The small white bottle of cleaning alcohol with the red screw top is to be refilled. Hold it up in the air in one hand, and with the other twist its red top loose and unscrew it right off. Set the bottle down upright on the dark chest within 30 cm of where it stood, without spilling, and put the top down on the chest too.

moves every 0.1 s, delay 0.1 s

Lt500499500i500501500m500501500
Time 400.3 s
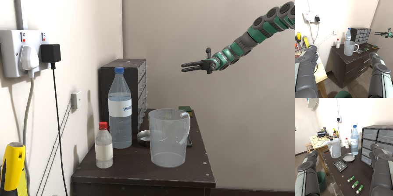C513 R556535557436507424424505565126t500425646i512574647m488574647e646487598 L595521372423514563563497578126t500575645i512426647m488426647e677455332

L496502502t500494500i500506500m500506500
L489505504t500488500i500512500m500512500
L478510508499500499500t500488500i500512500m500512500
L466515513t500490500i500510500m500510500
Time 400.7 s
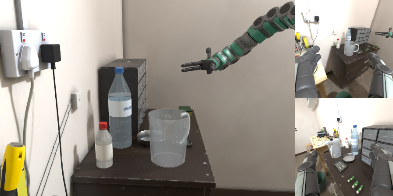C513 R556535557436507424424505565126t500425646i512574647m488574647e646487598 L590523374424514563563497577110t500565646i512437647m488437647e673458331

L458519516498500499500t500499501i500502501m500502501e463519498
L455520518t500489502i500509502m500509502e459519502
L456521518498500499500t500502499i500502499m500502499e459520504
L455521518498500498500t500500499i500501499m500501499e460520505
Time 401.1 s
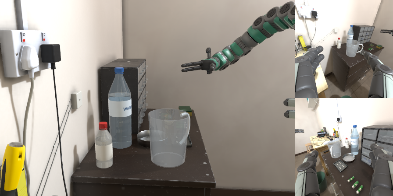C513 R556535557436507424424505565126t500425646i512574647m488574647e646487598 L571532381425516564564498577095t500557647i512444648m488444648e656466331

L454520517t500499499i500500499m500500499e460519509
L455522517498499499500t500483501i500511501m500511501
L455521517498499499500t500499500i500499500m500499500
L455519517498499499500t500504499
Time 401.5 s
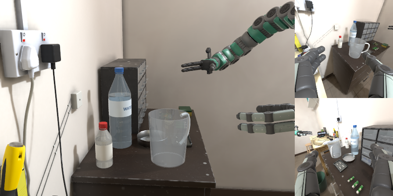C513 R556535557436507424424505565126t500425646i512574647m488574647e646487598 L552541389425519564565498576084t500550647i512449648m488449648e637475335

L455521518
L454520517498499499500
L454521518498499499500
L454521517498499499500
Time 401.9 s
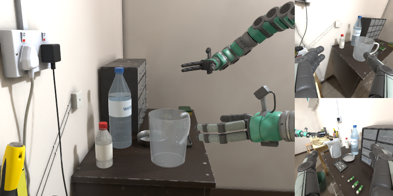C513 R556535557436507424424505565126t500425646i512574647m488574647e646487598 L532550397426521564565499576099t500559646i512443647m488443647e620483344

L455520517498499499500e461518529
L454520516498499499500e462519530
L455521518498499499500e464522530
L455521519498499499500e466523530
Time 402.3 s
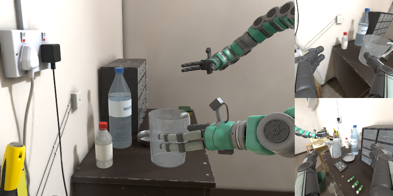C513 R556535557436507424424505565126t500425646i512574647m488574647e646487598 L513559404427524564566499575100t500559646i512442647m488442647e603492357

L456519522498499499500
L459519526497498498500
L461517529496498497500
L464516534496498495500
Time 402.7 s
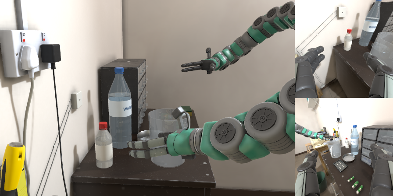C513 R556535557436507424424505565126t500425646i512574647m488574647e646487598 L495567415428530563566500575100t500559645i512442647m488442647e589501371

L468516537495498494500
L472512540494498494500
L479511538495498495500
L483507532496498496500
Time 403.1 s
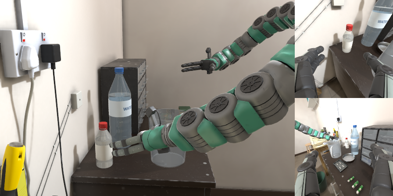C513 R556535557436507424424505565126t500425646i512574647m488574647e646487598 L483573432430540560565500576100t500559645i512442647m488442647e581506388

L490505523497498496500
L493501515498499497500
L496500508499499499500
hold
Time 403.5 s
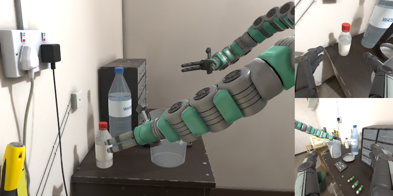C513 R556535557436507424424505565126t500425646i512574647m488574647e646487598 L480575439431545557564500577100t500559645i512442647m488442647e579507394

hold
hold
L500501501t500498500
L496505504t500492500i500504500m500504500
L491511507t500493500
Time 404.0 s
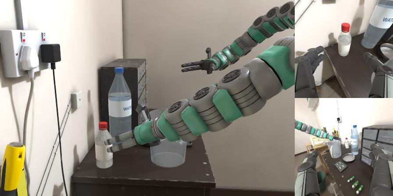C513 R556535557436507424424505565126t500425646i512574647m488574647e646487598 L480575439431545557564500577099t500558645i512442647m488442647e579508395

L484519513t500496500m500504500
L477525518500500500500i500504500m500504500
L474524521i500504500m500504500
L475521521t500499500i500504500m500504500
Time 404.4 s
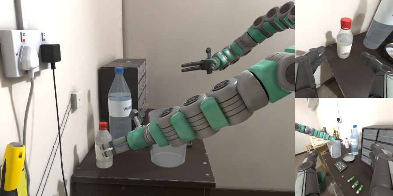C513 R556535557436507424424505565126t500425646i512574647m488574647e646487598 L472584446432546557564500577089t500553646i512447647m488447647e574524399

L480514518t500498500i500503500m500503500
L485509513
L489507507t500489500i500509500m500509500
L494503505t500499500i500500499m500501500
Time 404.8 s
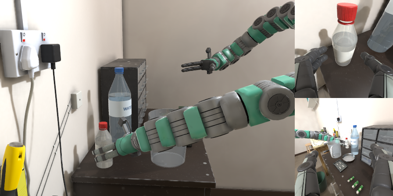C513 R556535557436507424424505565126t500425646i512574647m488574647e646487597 L465590452432546557564500577084t500551646i512450647m488450647e571538405

L497502502t500492500i500507500m500507500
Lt500504500i500497500m500497500
Lm500497500
Li500496500
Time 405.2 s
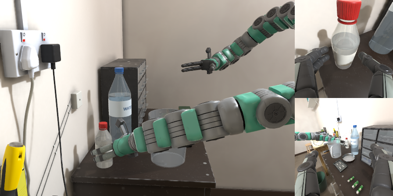C513 R556535557436507424424505565126t500425646i512574647m488574647e646487598 L463591453431545557564500577075t500547646i512454647m488455647e571540406

R499500499t500503500i500498500m500498500 Lt500498500i500503500m500503500
R497499492500501498500t500508500i500492500m500492500 Lt500494500i500505500
R494499484500503495500t500512500i500488500m500488500
R489497471499506491500t500511500i500489500m500489500 Li500505500m500504500
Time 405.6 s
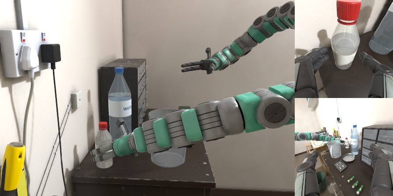C513 R555535554435508425425507566121t500430646i512568647m488568647e646486596 L463590453431545557564500577073t500546646i512455647m488455647e571540405

R484496461499509488500t500508499i500490499m500490499 L501500501i500505500m500505500
R482496453500510486500t500506500i500489500m500489500 Lt500497500i500505500
R482495452500510485500t500505500i500489500m500489500 Lt500496500i500505500m500505500
R482495452500511485500t500506500i500488500m500488500 Lt500495500i500505500m500505500
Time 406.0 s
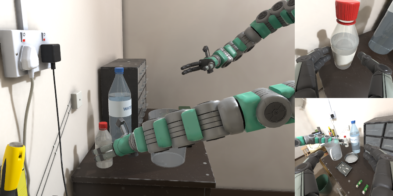C513 R548533538428519433436520574096t500441646i512555647m488555647e645478584 L464590453431545557564500577065t500543646i512461647m488460647e571539405

R483496452499511485500t500507500i500489500m500489500 Lt500495500i500505500m500505500
R483497454499511485500t500508500i500489500m500489500 Lt500495500i500505500m500505500
R484496454500510485500t500508500i500488500m500488500 Lt500495500i500505500m500505500
R484495455500510485500t500509500i500490500m500490500 Lt500495500i500505500m500505500
